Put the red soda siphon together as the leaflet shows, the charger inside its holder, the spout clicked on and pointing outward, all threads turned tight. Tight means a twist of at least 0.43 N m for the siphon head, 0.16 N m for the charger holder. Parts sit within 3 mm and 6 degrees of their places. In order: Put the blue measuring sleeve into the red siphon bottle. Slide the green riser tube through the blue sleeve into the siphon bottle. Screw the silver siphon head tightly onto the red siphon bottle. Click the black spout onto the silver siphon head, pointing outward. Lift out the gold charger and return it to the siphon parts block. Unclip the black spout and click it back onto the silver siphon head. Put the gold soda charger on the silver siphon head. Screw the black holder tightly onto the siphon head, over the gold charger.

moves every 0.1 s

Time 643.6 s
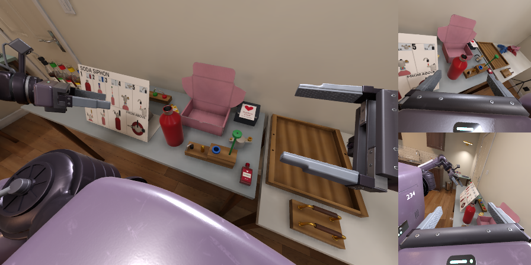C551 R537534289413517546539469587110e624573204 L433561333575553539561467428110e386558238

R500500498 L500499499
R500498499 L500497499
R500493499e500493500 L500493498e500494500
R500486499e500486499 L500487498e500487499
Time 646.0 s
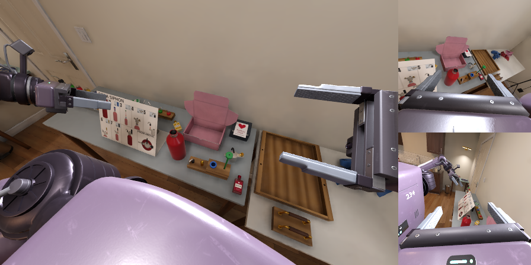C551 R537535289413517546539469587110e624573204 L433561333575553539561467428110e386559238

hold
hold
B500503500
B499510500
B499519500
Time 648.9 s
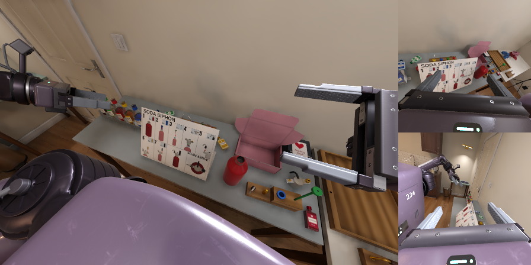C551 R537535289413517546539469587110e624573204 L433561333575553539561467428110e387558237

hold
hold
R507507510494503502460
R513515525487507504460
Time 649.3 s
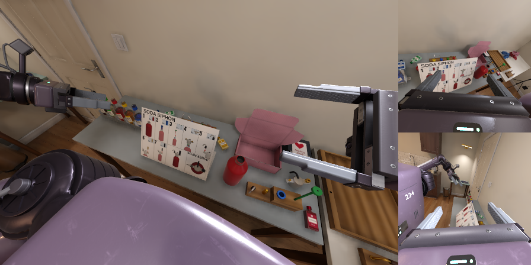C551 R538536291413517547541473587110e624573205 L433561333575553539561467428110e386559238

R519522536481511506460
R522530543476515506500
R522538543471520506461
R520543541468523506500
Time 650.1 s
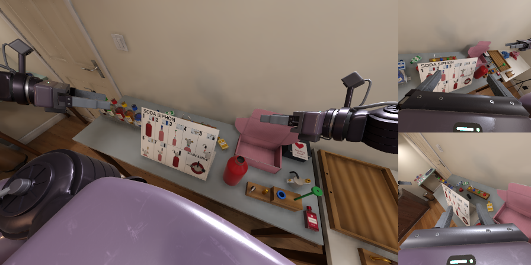C551 R553571325445555563583541537056e623571227 L433561333575553539561467428110e386559237

R517557519475529494500e499473529
R522558507478528493500e502468518
R526557493483525492500e503475507
R529554482487522492500e502485500
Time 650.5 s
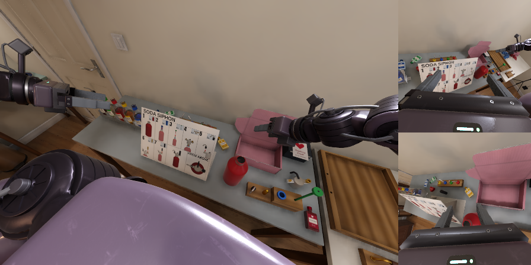C551 R562597329477580556592536486056e623560235 L433561333575553539561467428110e387558237

R530550474489519492500e503492495
R531548471491516492500e504495491
R530546468493512493500e503503485
R529543466494511493500e505508481
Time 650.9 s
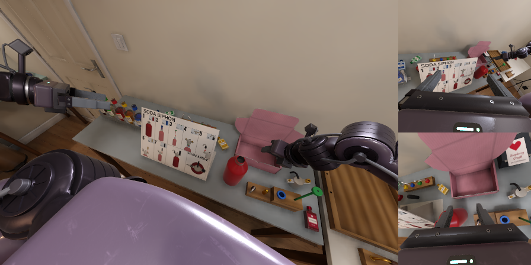C551 R574617319498588548589524461056e625558230 L433561333575553539561467428110e386559237

R529542464495511492500
R530541464496511491500
R529540464497510492500
R527537465497510493500
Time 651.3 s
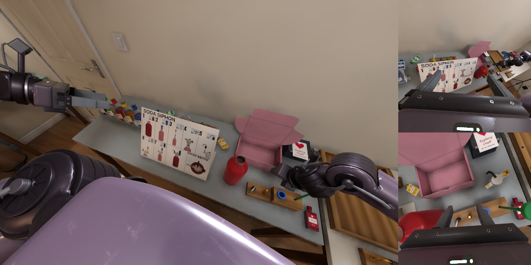C551 R588637302518590540582509444056e626563221 L433561333575553539561467428110e386558237

R523531471497508494500
R517523478498506495500
R512515484499504496500
R507509490499502498500
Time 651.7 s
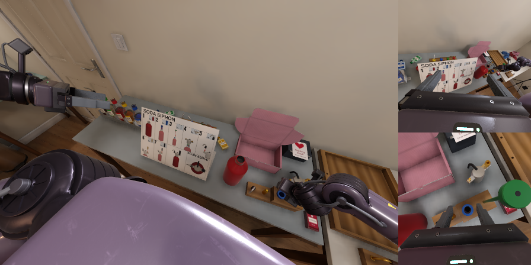C551 R596648293528589535577501436056e626565215 L433561333575553539561467428110e386558238

hold
hold
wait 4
R500499498
hold
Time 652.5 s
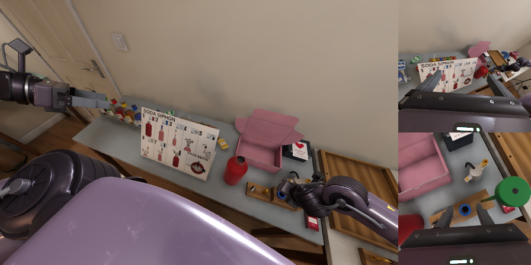C551 R597649292529590534577500436056e626566214 L433561333575553539561467428110e386558238

hold
hold
R500508499
R499517499
R499520499
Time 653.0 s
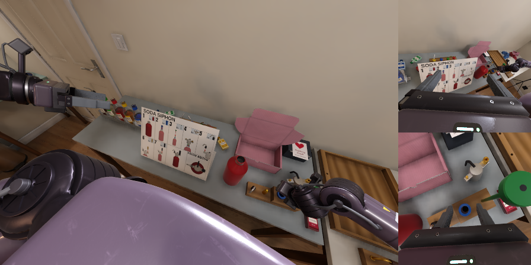C551 R597651292529590534577500436056e626567214 L433561333575553539561467428110e386558238

R500519499501500500500
R500515499
R500510498
R500505499
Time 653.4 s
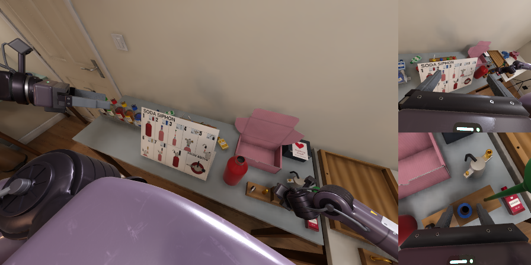C551 R597659292529589534576500436056e625569214 L433561333575553539561467428110e386558238

hold
hold
R500499499500500500493
hold
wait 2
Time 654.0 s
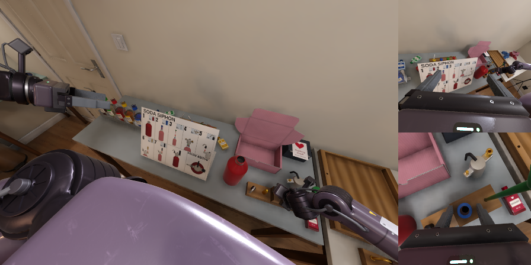C551 R597660292529589534576500436055e625569214 L433561333575553539561467428110e386558238

hold
R500500499500500500493
hold
R500500498500500500493
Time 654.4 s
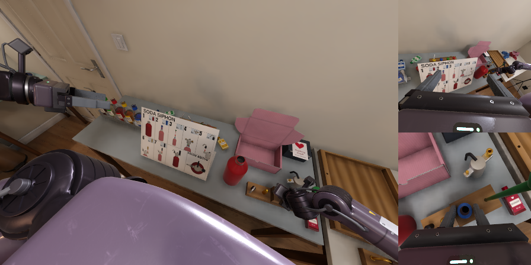C551 R597660292529589534576500436042e625569214 L433561333575553539561467428110e386558238

hold
R500499499500500500493
hold
hold
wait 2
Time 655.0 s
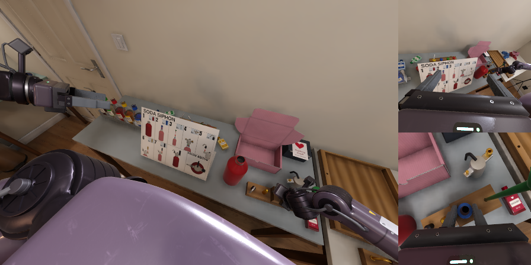C551 R597660292529589534576500436036e625569214 L433561333575553539561467428110e386558238

R500487499
R500473499
R500464498
R498461499500499500500
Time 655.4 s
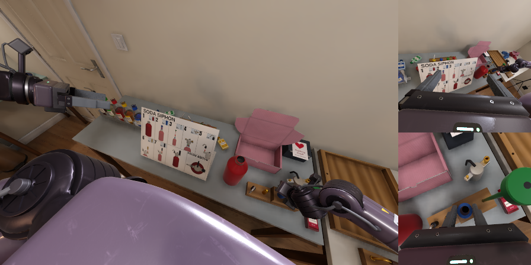C551 R596650292529589535577500436036e626567214 L433561333575553539561467428110e386558238

R490461503500494500500
R480462506500489500500
R467464510500483500500e500481524
R458466514500478500500e500472531
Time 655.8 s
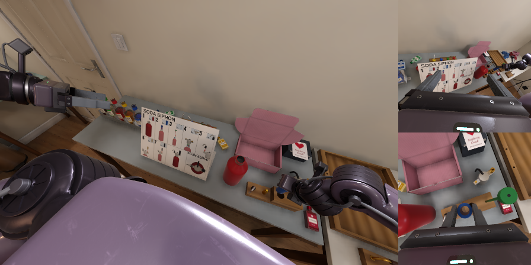C551 R587634295522589539586501449036e627561219 L433561333575553539561467428110e386558238

R455466515500476500500e497466533
R454466514500475500500e496462532
R454466513500475500500e492460531 Le500499500
R455467512500476500500e490469527
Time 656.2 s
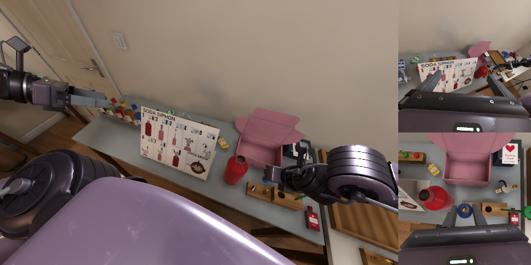C551 R568618301507589545599500484036e625544233 L433560333575553539561467428110e386558237

R458469512500478500500e490478524
R462473510500480501500
R471477508500484501500
R479483505500488500500
